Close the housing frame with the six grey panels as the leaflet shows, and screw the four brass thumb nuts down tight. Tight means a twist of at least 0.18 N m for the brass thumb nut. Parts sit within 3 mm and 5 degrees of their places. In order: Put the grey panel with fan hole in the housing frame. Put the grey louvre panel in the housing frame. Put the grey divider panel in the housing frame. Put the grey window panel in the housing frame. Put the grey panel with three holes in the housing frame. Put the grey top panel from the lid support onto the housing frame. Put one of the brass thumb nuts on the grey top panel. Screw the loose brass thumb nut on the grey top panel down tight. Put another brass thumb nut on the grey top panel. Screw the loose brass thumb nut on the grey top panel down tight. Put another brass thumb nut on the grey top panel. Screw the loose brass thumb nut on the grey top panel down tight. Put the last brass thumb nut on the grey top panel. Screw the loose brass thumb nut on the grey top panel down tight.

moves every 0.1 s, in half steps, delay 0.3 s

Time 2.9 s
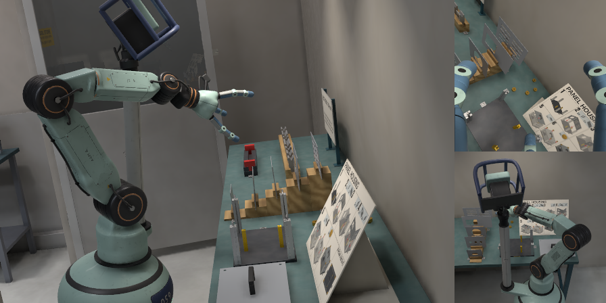C513 R495579709577550540547498412142t500418647i571541647m429541647e379535631

B492538514
B491538514
B491539515
B491539515
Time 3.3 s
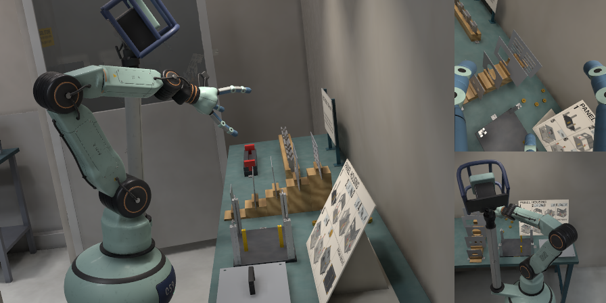C513 R494579732575550543551498414142t500418647i571541647m429541647e382535651

B491539515
B492539515
B492539515
B492538514
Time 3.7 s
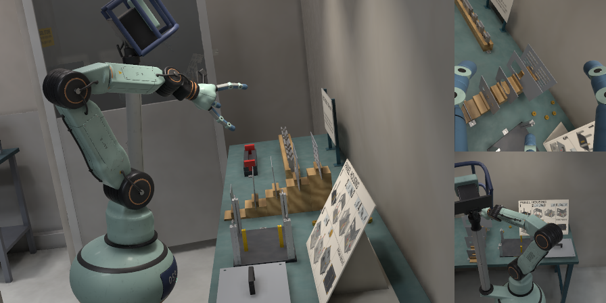C513 R492579751573550546554498416142t500418647i571541647m429541647e384535663

B492537514
B492536513
B492534513
B492533513
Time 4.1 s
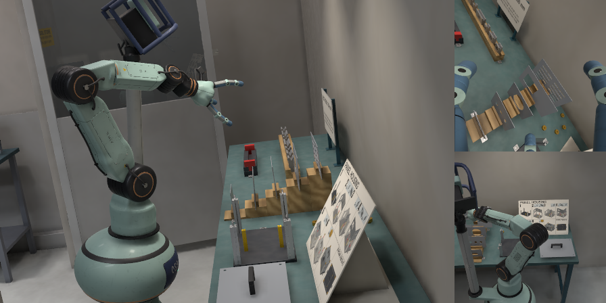C513 R489579774571550550559498419142t500418647i571541647m429541647e385535683

B493531512
B494530511
B494528510
B494526510
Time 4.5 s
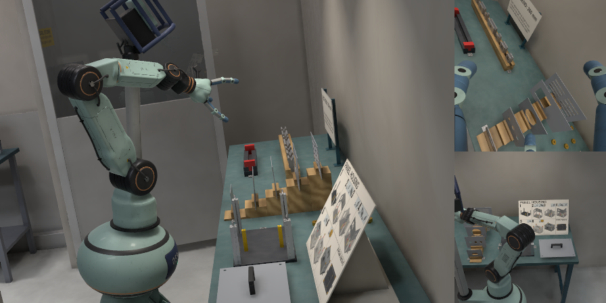C513 R485579793569550553562498421142t500418647i571541647m429541647e385535697

B495524509
B496521508
B496519507
B496517507
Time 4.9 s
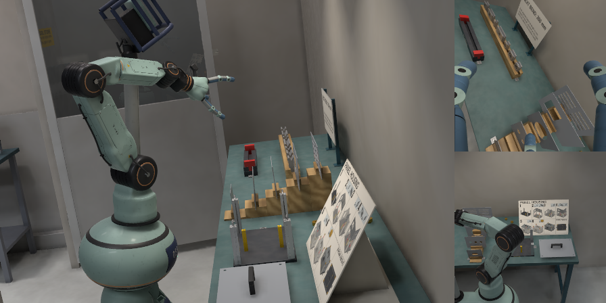C513 R482579806567550555564498423142t500418647i571541647m429541647e385535706

B497514506
B498512504
B498509503
B498506502
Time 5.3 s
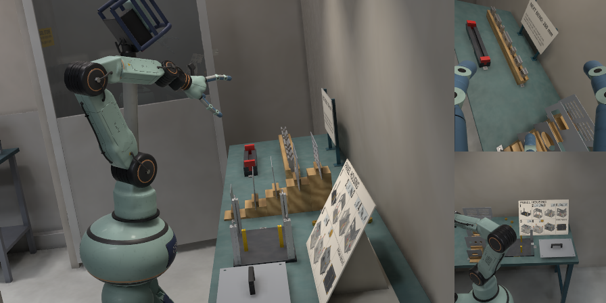C513 R479579817566550556566498425142t500418647i571541647m429541647e385535715

hold
hold
hold
hold
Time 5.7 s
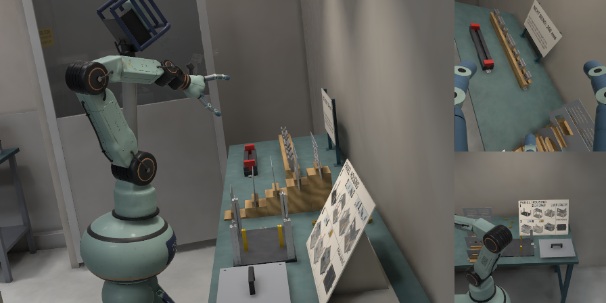C513 R478579822565550557567498425142t500418647i571541647m429541647e385535718

hold
R510506496491500501500t500503500i498499500m502499500
R524512489481502500500t500504501i494497502m506497502
R540518484471502499500t500504500i496498500m504498500
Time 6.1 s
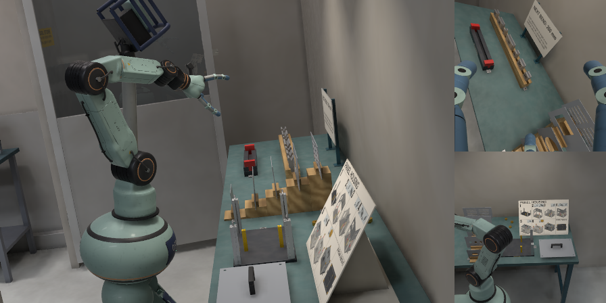C513 R479579821565550557567498425142t500418647i571541647m429541647e385535718

R551524479462500500500t500510499i492495499m508495499
R559530474454500503500t500510499i492495499m508495499
R563534472451500505500t500509499i492495499m508495499
R562536470450498508500t500506500i491495500m509495500
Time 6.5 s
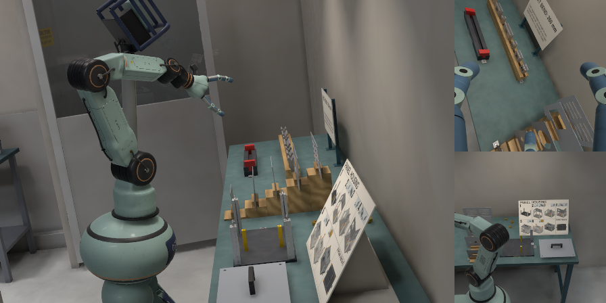C513 R483581819566557550566488426139t500422647i566538648m434538648e387533723

R558536468450496511500t500506500i490494500m510494500
R553538464452494514500t500506500i490494500m510494500
R549540462453492516500t500507500i490494500m510494500
R545540462455490519500t500508500i490494500m510494500
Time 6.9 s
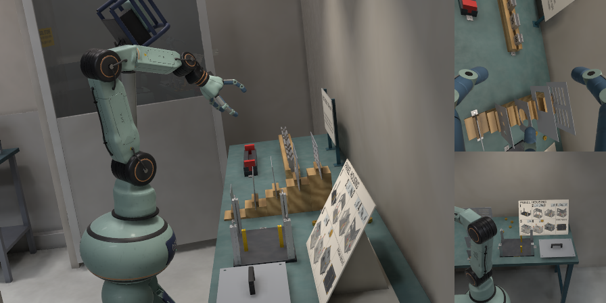C513 R496589812562574527568466435115t500434646i556532647m444532647e396528736

R539540461458490524500t500508500i490494500m510494500
R535540461461488527500t500508500i490494500m510494500
R532540461463486531500t500508500i489494500m511494500
R528542458467484533500t500509500i489494500m511494500
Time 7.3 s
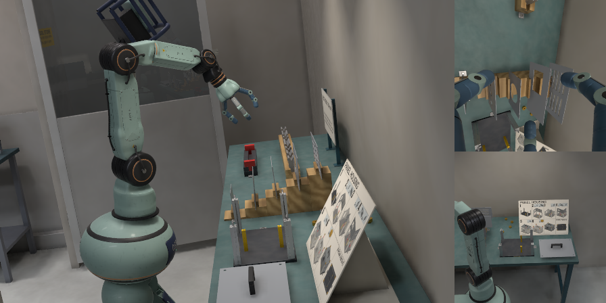C513 R507598803550586502577456455090t500442646i544525647m456525647e409526749

R525542458469482537500t500512500i489494500m511494500
R523544457473482539500t500512500i489494500m511494500
R521552456477484538500t500512500i492495500m508495500
R523560454483488532500t500512500
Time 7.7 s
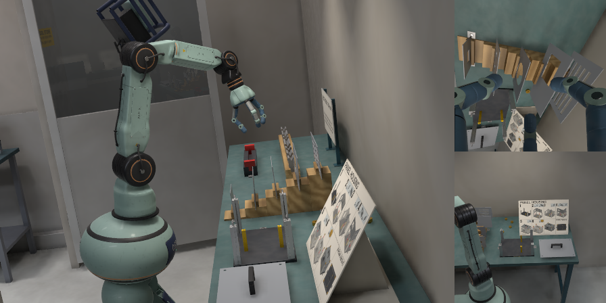C513 R513607793530594482591467475064t500453646i531518647m469518647e424529760

R525566458488490522500t500512500i495497500m505497500
R521560465493494512500t500512500
R516548473498498504500t500504499i491495497m509495497
R511534481t500503500i499500500m501499500
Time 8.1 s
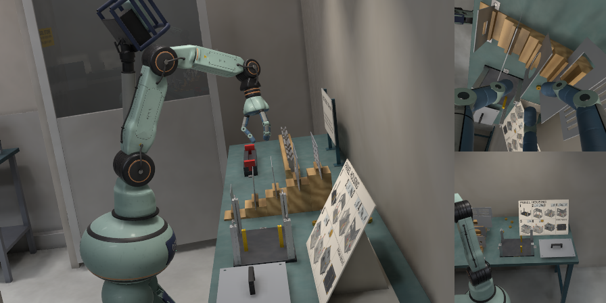C513 R517618783506595468599491491038t500468646i521512647m479512647e440534766

R507522488500500500500t500505498i494497497m506497497
R504510495t500511496i489494494m511494494
Rt500501501i502501501m498502501
hold
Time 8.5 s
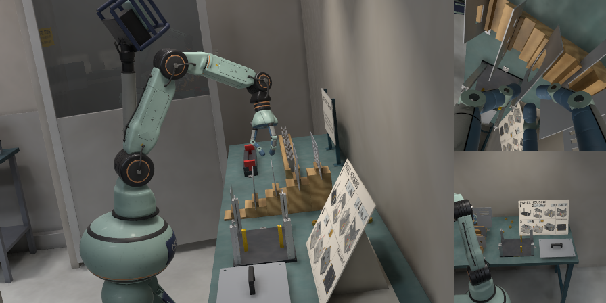C513 R521629777501594465600497494022t500477646i515508646m485508646e447538768

Ri508505504m492505504
R499502498
R501514494
R504524491497500499500
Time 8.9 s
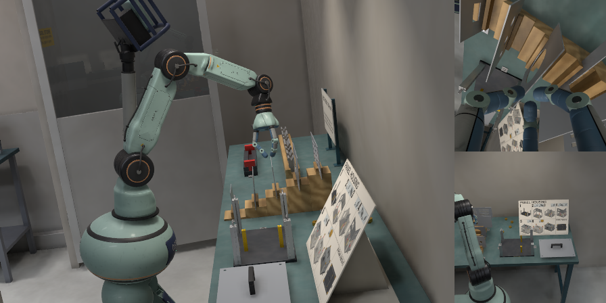C513 R522631776501594465600497494017t500482646i513508645m487508645e447538768

R502530489
R501532487
R501526490
R500518493
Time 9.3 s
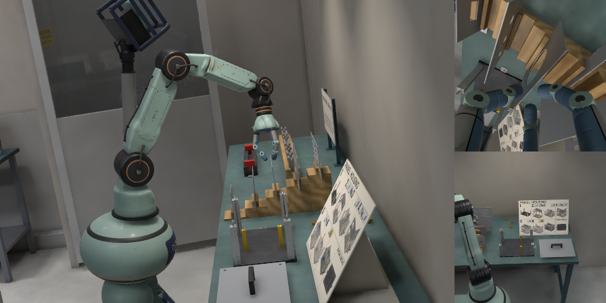C513 R522633775501594465600496494023t500480647i517510647m483510647e448539768

R500510496
hold
hold
Rt500506500i496497500m504497500
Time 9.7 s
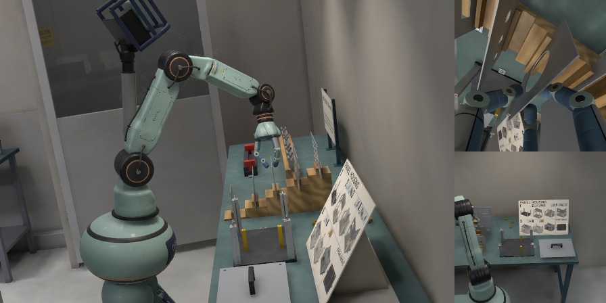C513 R522639773501593464600496494023t500480647i517510647m483510647e450540768

hold
Rt500506500i495497500m505497500
Rt500506500i495497500m505497500
Rt500506500i495497500m505497500
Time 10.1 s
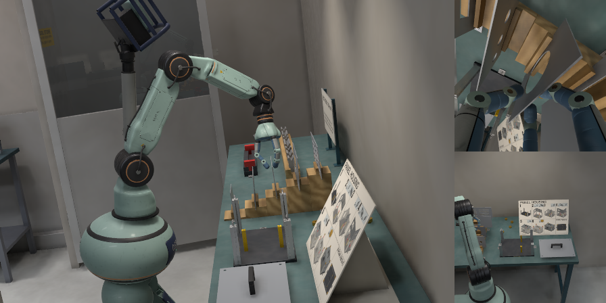C513 R522639773501593464600496494017t500485647i515508647m486508647e450540768

Rt500506500i495497500m505497500
Rt500501499i495497499m505497499
Rt500500499i499499499m506496499
Rt500507497i494496497m506496497
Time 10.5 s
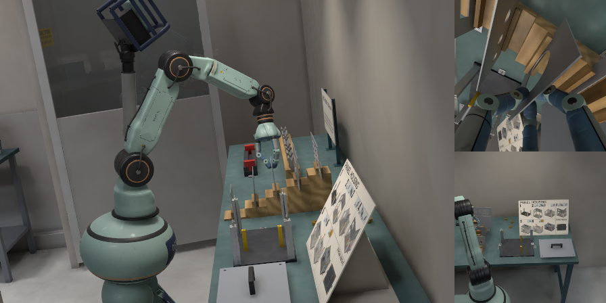C513 R522639773501593464600496494006t500490647i510506647m490506647e450540768

Rt500516493i487491491m513492491
Rt500522488i478487484m519487484
Rt500521487i478485482m521485482
Rm520485483
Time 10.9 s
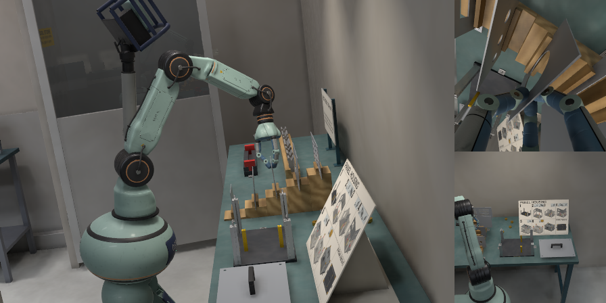C513 R522639773501593464600496494002t500491647i507505647m494505647e450540768

Ri479485483
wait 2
R500482500
R498462501
R498444501
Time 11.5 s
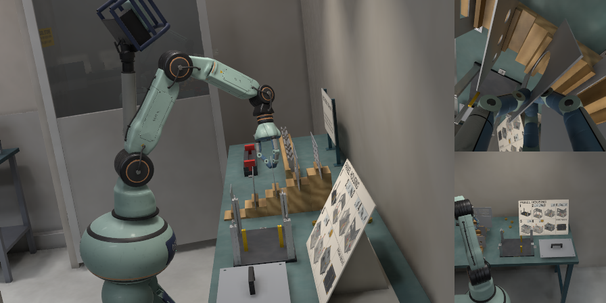C513 R522639773501593464600496494000t500493647i506505646m495505646e450540768

R498432497501496502500i480484484m519484484
R496416486504486502500
R492410472504476502500
R486430459505464504500
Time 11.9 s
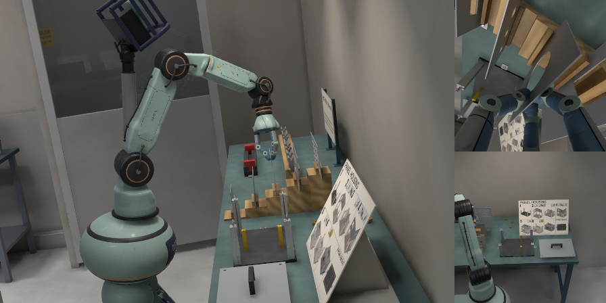C513 R522630773501594465600496494000t500493647i506505646m495505646e447538767

R483462451506454506500
R484482446506450506500
R484490446505448504500
R482492445504448502500i481484484m518483484
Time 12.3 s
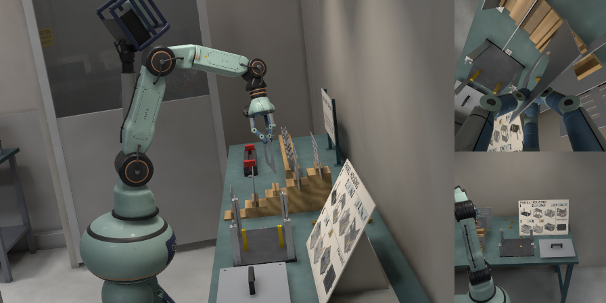C513 R519614766507595469599498517000t500493647i506505646m495505646e437533761

R480492446504448502500
R482494445503448501500
R483494444502448499500
R483492444501446497500
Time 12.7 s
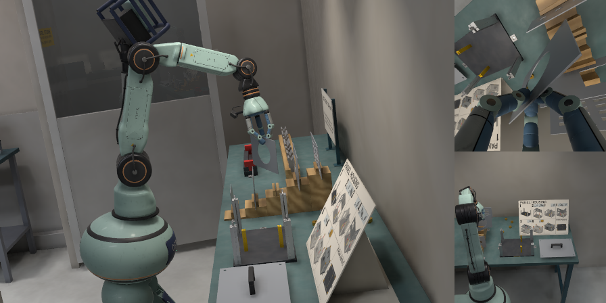C513 R516612754515596477585499553000t500492647i506504646m495504646e426529756

R483492447498446497500
R483494447497448495500i478487483m521487483
R483496447497450495500
R482502450496452493500
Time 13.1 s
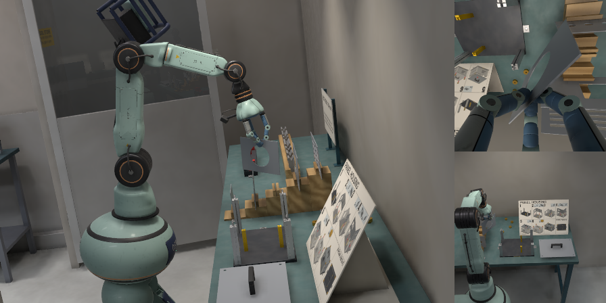C513 R512611742523596487557498582000t500492647i506504646m495504646e416527754

R484510453494454494500
R488526463495466496500
R491540475495476496500
R497536488498486497500
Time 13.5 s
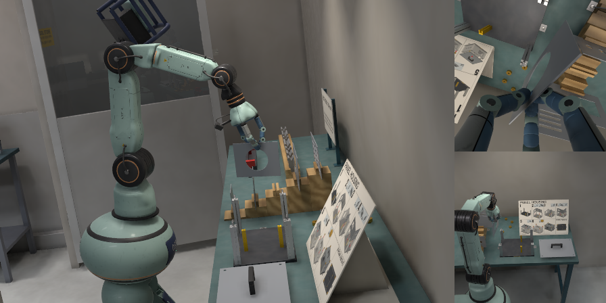C513 R508611731531595495522498597000t500493647i506505646m495505646e409526755

R498526497
R497514499
hold
hold
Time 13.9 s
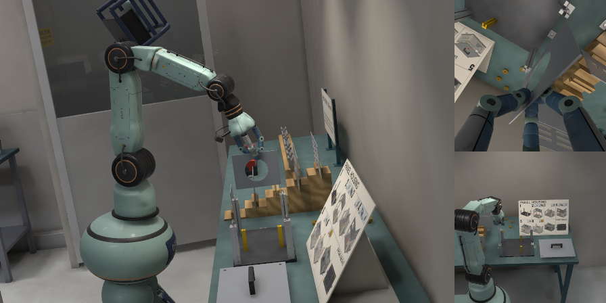C513 R507619727534594498506499600000t500493647i506505646m495505646e411526756

R500500500498500501500
R498502501494502499500
R495506503493502497500
R492508503
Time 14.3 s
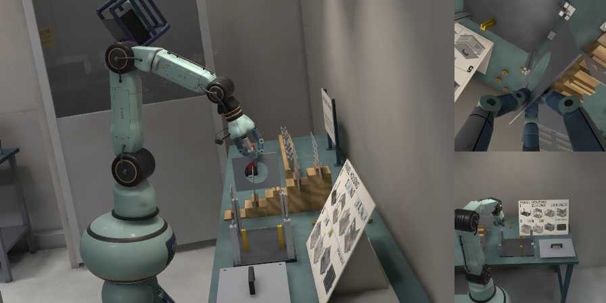C513 R507619727534594498506500600000t500493647i506505646m495505646e411526755

R494508502498500497500
R497510499
R497512499499500498500
R498512501
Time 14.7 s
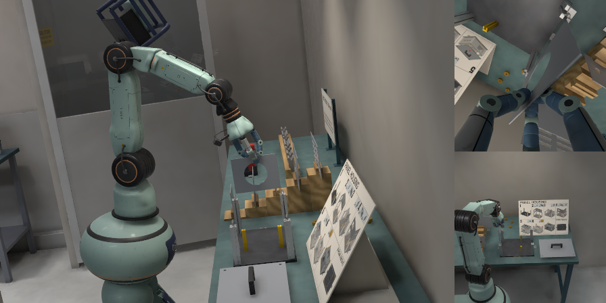C513 R506620727536593494507503600000t500493647i506505646m495505646e409526756

R500510500
R502510499
R500510500
R498510501
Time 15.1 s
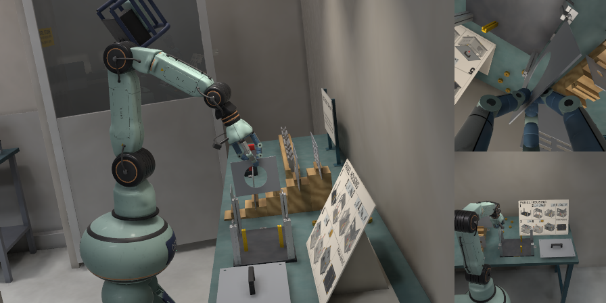C513 R505623727537593494507504600000t500493647i506505646m495505646e409526756

R497508499
R497506499
R498506501
R503506501
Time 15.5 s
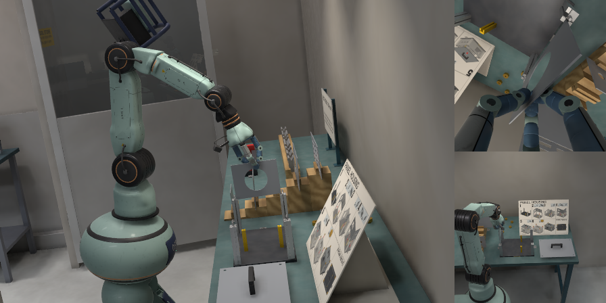C513 R505625727537593494507504600000t500493647i506505646m495505646e410526756

R506508498500500504500
R509508499500500507500
hold
hold
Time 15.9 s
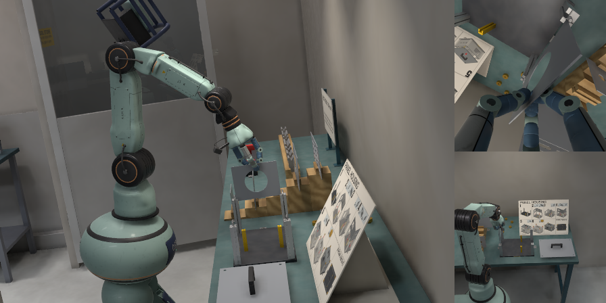C513 R506627727536593494507504600000t500493647i506505646m495505646e412526755

hold
R500516500
R500536500
R500550500501500502500
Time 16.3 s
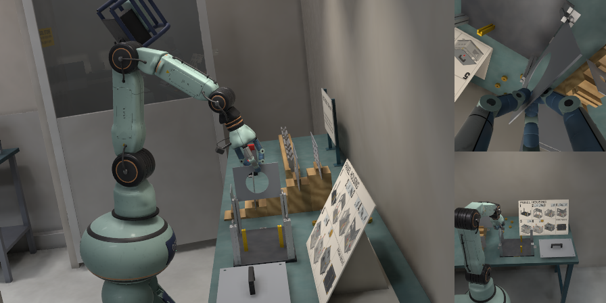C513 R506628727534594494507504600000t500493647i506505646m495505646e413527754

R500556500
R498560501
R498560501
R498556501502502499500
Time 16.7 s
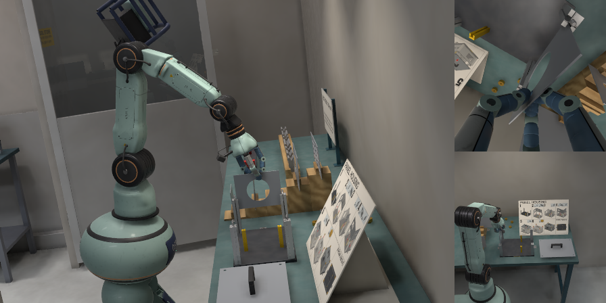C513 R506636727533594494507503600000t500493647i506505646m495505646e417527753

R498548501
R498536501
R500526500
R500520500
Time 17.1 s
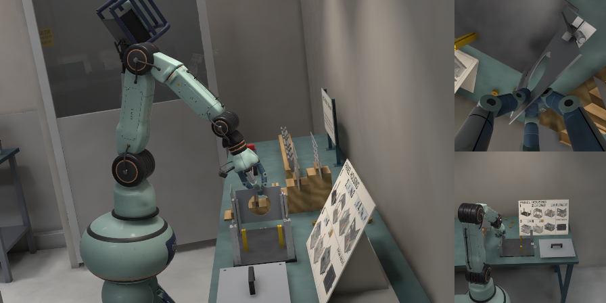C513 R506649727533594495508503600000t500493647i506505646m495505646e426529751

R500514500
R500508500
hold
hold
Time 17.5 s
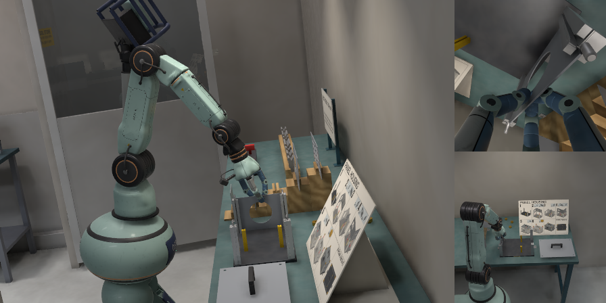C513 R506655727533594495508503600000t500493647i506505646m495505646e431531749

Rt500515492i483489488m516489488
Rt500505497i494496496m506496496
Rt500499500i501500500m499500500
Rt500497500i503501500m498501500
Rt500496500i504502500m496502500
Rt500492499i506503500m493503500
Ri506502500m492503500
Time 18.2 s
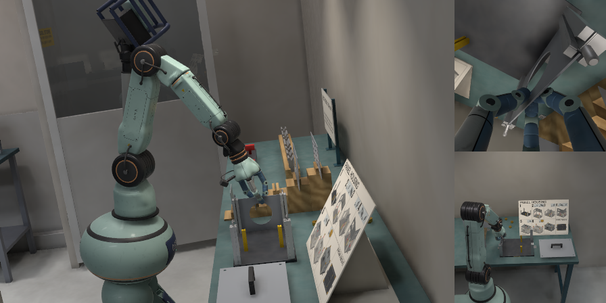C513 R506655727534594495508503600001t500491647i506505646m494506646e432531749

Rm495502500
Rt500499500
Rm499500500
hold
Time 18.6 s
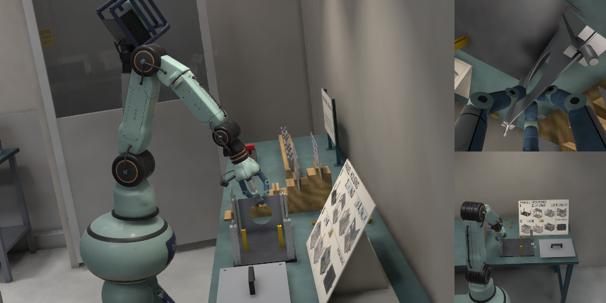C513 R506655727533594495508503600014t500484646i512508646m488508646e432531749

hold
R500484500
R501464502
R506444506502506499500
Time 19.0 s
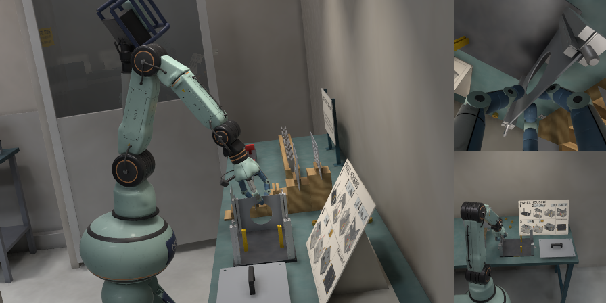C513 R506655727533594495508503600018t500483646i514508646m485509646e432531749

R517430515505514497500i501500500m499500500
R535430530511526495500
R551436543516538492500t500499500i502501500
R559442548521542492500
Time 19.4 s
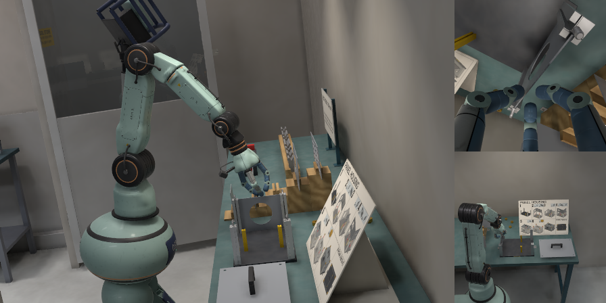C513 R507646728534594495512502599018t500483646i514508646m485509646e426529751

R560442550522544490500t500498500m499501500
R560442550522544490500
R558444551523544492500i501501500m499501500
R560450550522544498500
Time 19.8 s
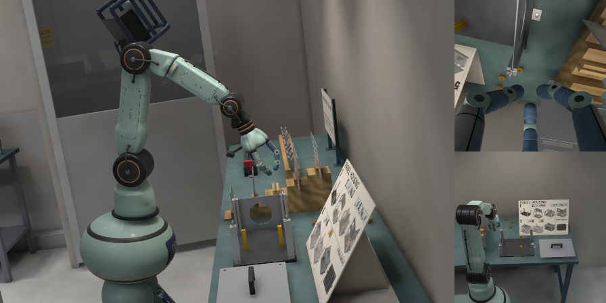C513 R520630739539592496542486590021t500481646i516509646m484509646e422528753

R562456548523544502500m499500500
R560466550521544508500
R559472548519542511500
R558478546516542518500
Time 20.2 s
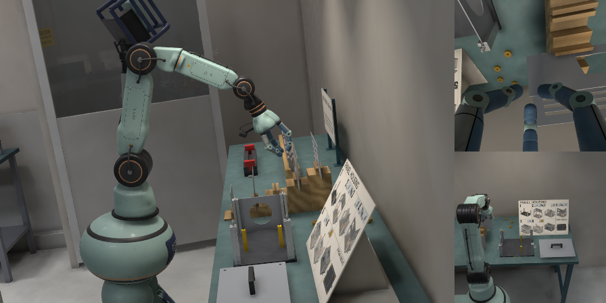C513 R532620748540592497566473570023t500481646i517510646m484510646e426529753

R557484544514542522500
R557486544513542520500
R557488544511542521500
R552488540508538521500
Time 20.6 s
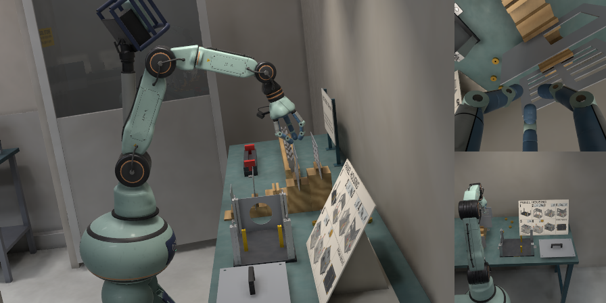C513 R544614758529596498588475541023t500481646i517510646m483510646e440534755

R547492536507534519500
R537498529505530516500
R528506522503524512500
R519512514502514506500
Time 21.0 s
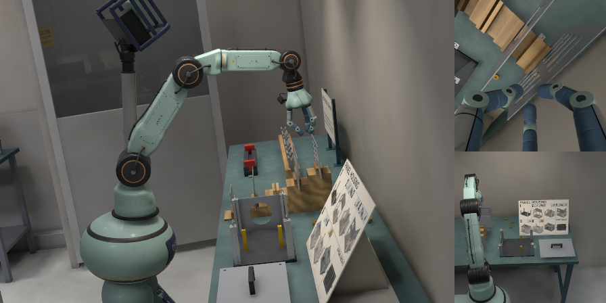C513 R557610769510599499599490507023t500481646i517510646m483510646e465550760

R510516508499506503500
R502512503
R500504500
hold
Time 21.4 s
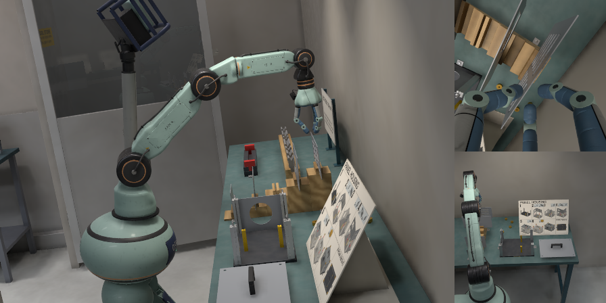C513 R561612772504600500600496495023t500481646i517510646m483510646e473558762

hold
R503514498500502500500
R506528498
R504536500
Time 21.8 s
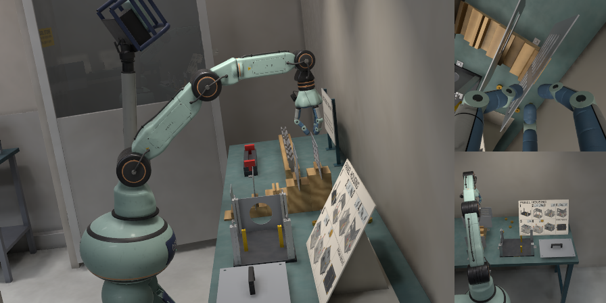C513 R561613772504600499600496495023t500481646i517510646m483510646e473559763

R502536499
R500532500
R500522500
R500510500
